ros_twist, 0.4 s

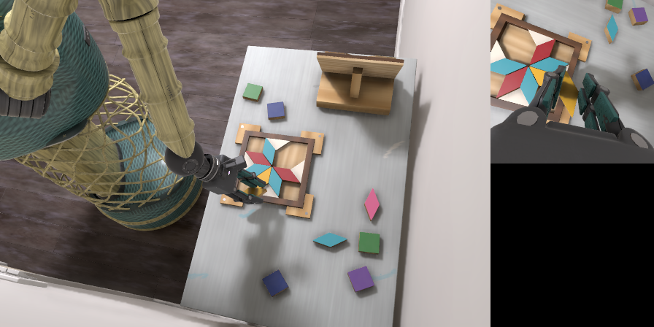R 538 -557 83, 49 -23 -84, -41 -91 1, 33. Camera 600 -919 1077, -6 41 -91, 96 -24 -17

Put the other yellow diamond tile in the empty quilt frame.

twist: {linear: {x: 0.095, y: 0.093, z: 0.003}, angular: {x: 0.00, y: 0.00, z: 0.71}}
gripper: {position: 0.024}
